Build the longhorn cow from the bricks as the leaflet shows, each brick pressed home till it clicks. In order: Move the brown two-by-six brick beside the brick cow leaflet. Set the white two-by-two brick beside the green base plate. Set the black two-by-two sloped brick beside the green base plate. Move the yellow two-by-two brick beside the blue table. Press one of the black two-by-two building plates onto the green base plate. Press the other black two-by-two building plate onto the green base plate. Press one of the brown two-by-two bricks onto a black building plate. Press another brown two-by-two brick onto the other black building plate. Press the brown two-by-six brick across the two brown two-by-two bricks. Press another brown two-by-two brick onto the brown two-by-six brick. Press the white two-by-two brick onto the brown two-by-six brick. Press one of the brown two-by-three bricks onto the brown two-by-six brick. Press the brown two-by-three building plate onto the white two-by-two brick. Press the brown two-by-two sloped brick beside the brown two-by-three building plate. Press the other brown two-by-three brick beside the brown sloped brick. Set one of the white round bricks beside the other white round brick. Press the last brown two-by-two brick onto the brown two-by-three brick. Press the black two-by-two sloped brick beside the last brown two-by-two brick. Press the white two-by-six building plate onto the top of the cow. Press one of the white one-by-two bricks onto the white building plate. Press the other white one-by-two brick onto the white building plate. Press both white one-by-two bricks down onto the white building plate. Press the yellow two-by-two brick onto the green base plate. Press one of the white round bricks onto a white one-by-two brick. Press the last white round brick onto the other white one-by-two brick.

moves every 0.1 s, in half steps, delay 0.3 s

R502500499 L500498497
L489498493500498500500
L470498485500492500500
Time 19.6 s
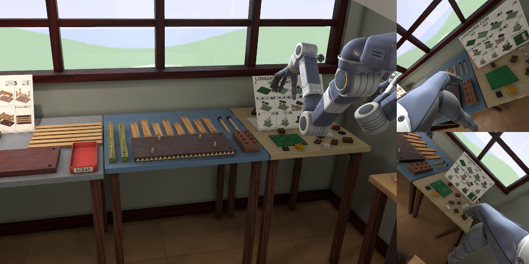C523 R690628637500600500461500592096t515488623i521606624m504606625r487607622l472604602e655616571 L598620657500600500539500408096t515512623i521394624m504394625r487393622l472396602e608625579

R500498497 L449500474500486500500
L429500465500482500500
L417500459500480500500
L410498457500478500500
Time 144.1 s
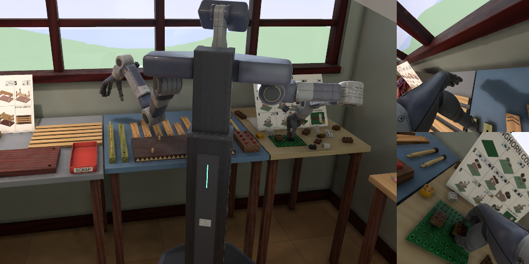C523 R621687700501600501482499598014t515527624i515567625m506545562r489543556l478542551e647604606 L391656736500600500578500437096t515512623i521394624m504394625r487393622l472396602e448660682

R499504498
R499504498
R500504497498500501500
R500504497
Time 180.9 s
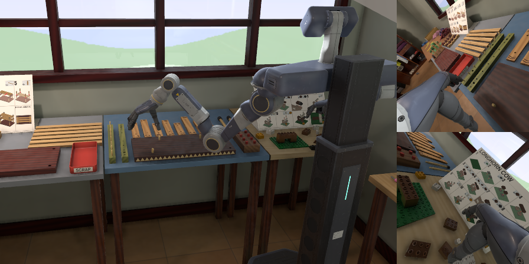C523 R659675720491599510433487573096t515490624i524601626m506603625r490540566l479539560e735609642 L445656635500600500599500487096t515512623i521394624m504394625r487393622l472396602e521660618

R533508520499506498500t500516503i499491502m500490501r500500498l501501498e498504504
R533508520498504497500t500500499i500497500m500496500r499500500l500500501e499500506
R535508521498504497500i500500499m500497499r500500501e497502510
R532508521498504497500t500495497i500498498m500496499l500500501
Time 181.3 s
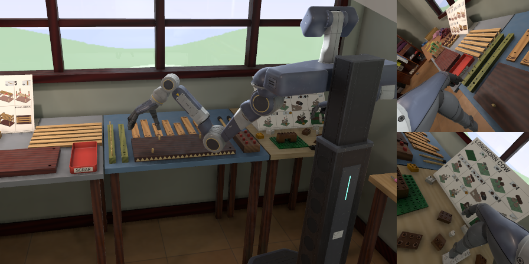C523 R667677725493599508435490576086t515498626i524598626m506599626r490540565l478539559e735610642 L445656635500600500599500487096t515512623i521394624m504394625r487393622l472396602e521660618

R532508521498504497500t500499499i500499499
R533508520499506498500t500503500i500497500m500495500
R533508520499506498500t500505500i500495500m500496500
R533508520498504497500i500495500m500495500
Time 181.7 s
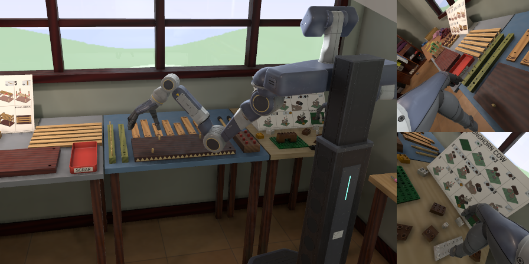C523 R674679730495600505437493578078t515499625i524593626m506592625r490540566l478539560e734611644 L445656635500600500599500487096t515512623i521394624m504394625r487393622l472396602e521660618

R533508520498504497500t500504500i500496500
R532508521499504498500t499504500i500495500m500495500e497502512
R532508521497504500500t499504500
R533508520498506497500t500504500i500496500m500495500
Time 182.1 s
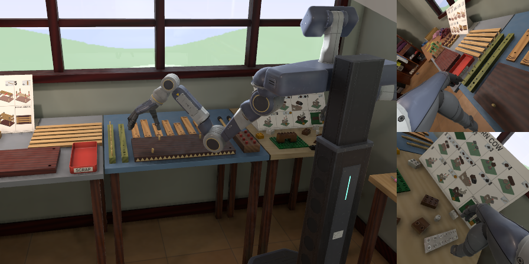C523 R682681734497600504440495580068t516504625i523588625m506586625r490540566l478539559e734614645 L445656635500600500599500487096t515512623i521394624m504394625r487393622l472396602e521660618

R533508520498506497500t500504500i500495500
R531508519498504497500t500504500i500495500m500496500
R526506517499504498500t500504500i500495500m500497500
R523504513499504498500t500504500
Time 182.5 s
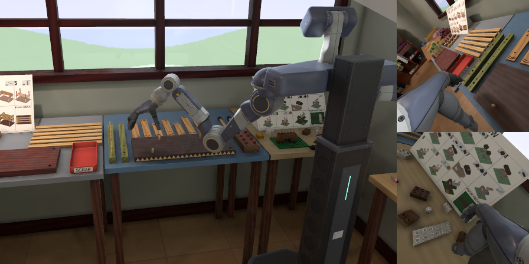C523 R689683739499600502443498582059t515509625i523583625m506581625r490540566l478539559e733615648 L445656635500600500599500487096t515512623i521394624m504394625r487393622l472396602e521661618

R512502506t500504500
R504498502t500506499i500497499m500497499r500500499
Rt501512498i500493499m500494499r500500497l501500497
Rt500501500i500501500m500501500r500500501l501500500
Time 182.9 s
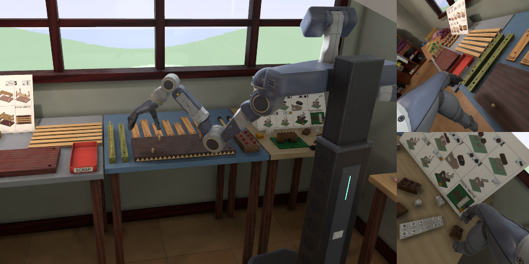C523 R695685743500600500446500584049t515513625i523578626m506578625r490540566l478539559e732616650 L445656635500600500599500487096t515512623i521394624m504394625r487393622l472396602e521661618

Rt500497501i500503501m500503501r500500501l500500501
hold
hold
R500512500t500499500
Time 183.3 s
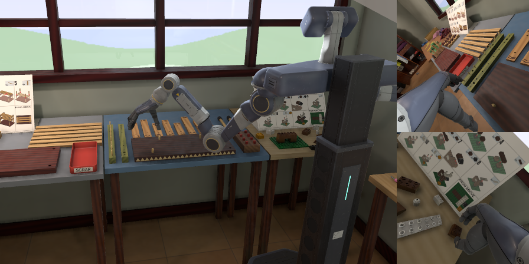C523 R695685743500600500446500584040t515520624i523575625m506576625r490540565l479539558e732616650 L445656635500600500599500487096t515512623i521394624m504394625r487393622l472396602e521661618

R498524501e494512512
R497528500e495512509
R499524498e497510505
R499520498
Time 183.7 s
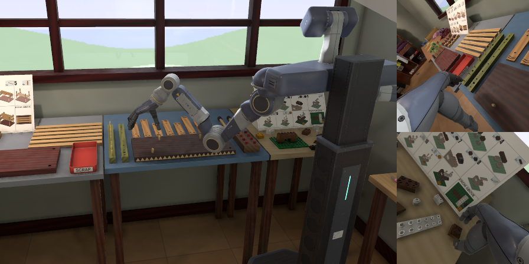C523 R695687743500600500446500584046t515516625i523578626m506578625r490540566l478539560e732618651 L445656635500600500599500487096t515512623i521394624m504394625r487393622l472396602e521660618

R499516498
R500510497
hold
hold
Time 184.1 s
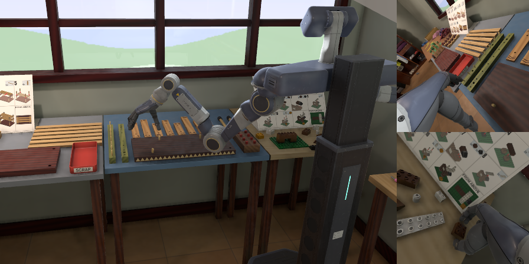C523 R694692744500600500446500584046t515516625i523578626m506578625r490540566l478539560e731620651 L445656635500600500599500487096t515512623i521394624m504394625r487393622l472396602e521660618

Rt500505500i500495500m500496500
Rt500512500i500487500m500488500
Rt500512500i500487500m500488500
Rt500502500i500498500m500498500
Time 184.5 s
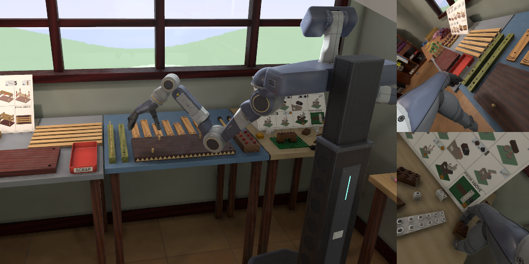C523 R694693744500600500446500584045t515517625i523577626m506577625r490540566l478539560e731620651 L445656635500600500599500487096t515512623i521394624m504394625r487393622l472396602e521660618

Rt501510497i499496498m500497498r500500499l501500499
Rt502523492i499490496m500491495r500500497l501500497
Rt503533487i498483494m499485493
Rt503531488m499485494r500500497l501500497
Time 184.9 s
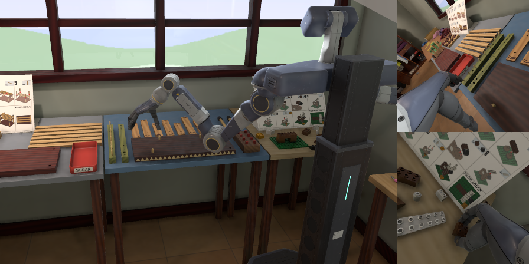C523 R694693744500600500446500584029t515525625i523568626m506569625r490540566l479539559e731620651 L445656635500600500599500487096t515512623i521394624m504394625r487393622l472396602e521660618

Ri498483495r500500497l501500498
Rl500500498
Rr500500497l500500498
hold
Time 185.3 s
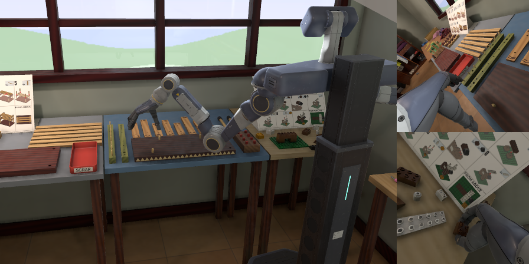C523 R694693744500600500446500584026t515527624i523568625m506568624r490540562l479539556e731620651 L445656635500600500599500487096t515512623i521394624m504394625r487393622l472396602e521660618

Rr500501497l500501498
R499496498t504533487i498481494m500484494l500501498
R498482497t504535485i498480493m500483493
R493468495r499501499l500501499
R479470486500502500500l500501499
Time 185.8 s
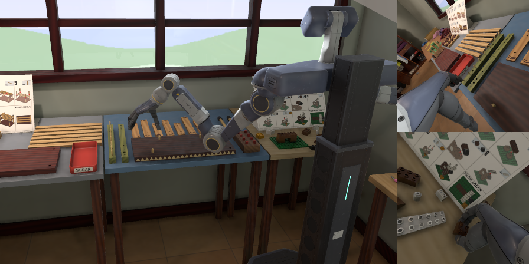C523 R694693744500600500446500584026t515527624i524568625m506568624r490540558l479540553e731620651 L445656635500600500599500487096t515512623i521394624m504394625r487393622l472396602e521660618

R459480474500504500500e506466495
R439482462500508500500m499482493r500501499l500501499e506452498
R424480453500510500500e502442506
R413480449498510501500
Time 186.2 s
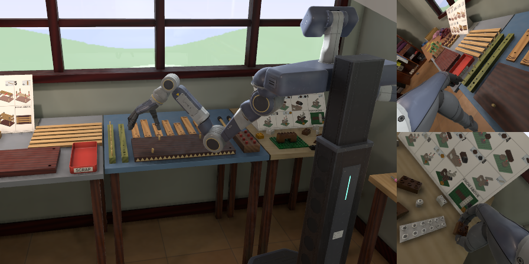C523 R689687741500600500447500585025t515527624i525567625m507568624r490541557l478541551e732615650 L445656635500600500599500487096t515512623i521394624m504394625r487393622l472396602e521660618

R409480447498510501500
R408480445498512501500
R408478445498512501500
R409478447500512500500
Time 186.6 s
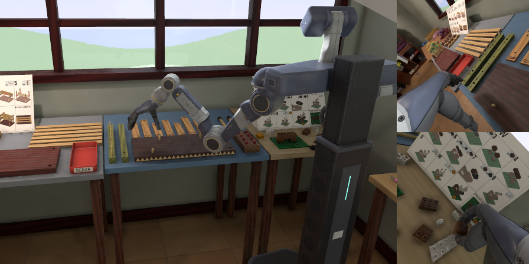C523 R671683730500600500453500588025t515527624i525567625m507568625r490542556l478542551e732604652 L445656635500600500599500487096t515512623i521394624m504394625r487393622l472396602e521660618

R412478447500512500500
R412478447498512501500e471534556
R409478447498512501500e459528573
R409480447500512500500e443532586
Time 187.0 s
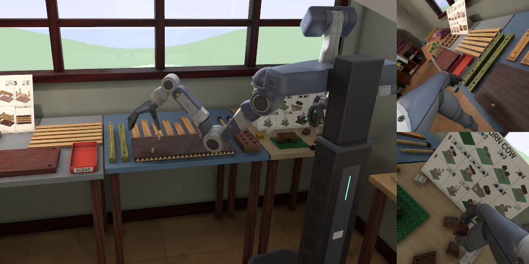C523 R651678718500600499461501592025t515527624i525567625m507568625r490542556l478542551e730610658 L445656635500600500599500487096t515512623i521394624m504394625r487393622l472396602e521660618

R409480447500512500500e426532594
R411480445500512500500t506535485m498483493r500501499e409528598
R411480445500510500500e389522595
R416482449498510501500e381520582
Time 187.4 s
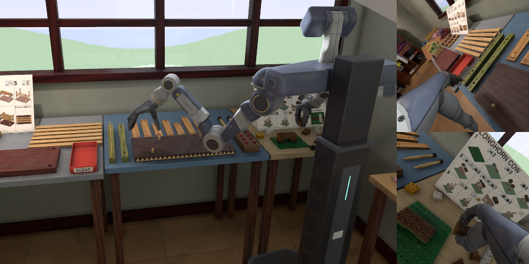C523 R630674706499600499470501595025t515527624i525567625m507568625r490542556l478542551e718616677 L445656635500600500599500487096t515512623i521394624m504394625r487393622l472396602e521660618

R426488454499510498500e381520566
R443508463499508498500e404520543
R462526474500504500500e435520521
R483530485e471520505
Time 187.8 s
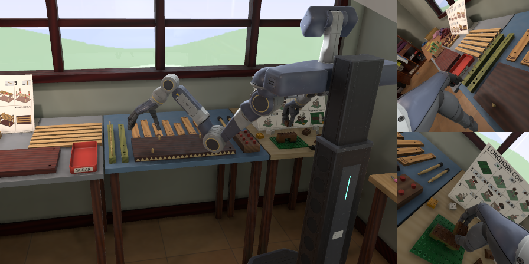C523 R611670696499600499477501597025t516527624i525567625m506568625r490543556l478542551e693621695 L445656635500600500599500487096t515512623i521394624m504394625r487393622l472396602e521661618

R496524495e493514498
R502516499e500506497
R502508499e499502498
R502502499
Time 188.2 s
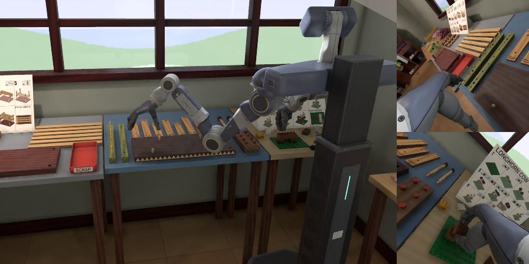C523 R606676692499600499479501598025t516527624i525567625m506568625r490543556l478542551e684625697 L445656635500600500599500487096t515512623i521394624m504394625r487393622l472396602e521660618

hold
R502500499
hold
hold
Rt503535485m499484494
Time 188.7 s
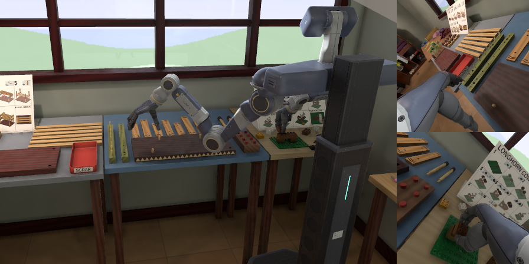C523 R606677692499600499479501598025t516527624i525567625m506568625r490543556l478542551e684625697 L445656635500600500599500487096t515512623i521394624m504394625r487393622l472396602e521660618

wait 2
R504502499
R506506498
R505506496
R503506498
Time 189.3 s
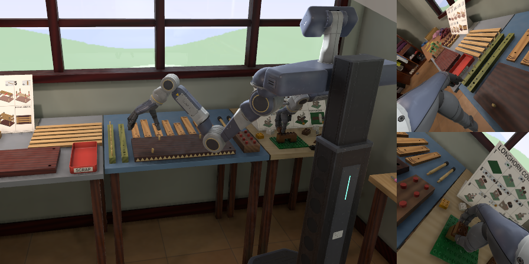C523 R606677692499600499479501598025t515527624i524567625m506568625r490543556l478542551e684626697 L445656635500600500599500487096t515512623i521394624m504394625r487393622l472396602e521660618

R502506499
R502504499
R502502499
R502504499
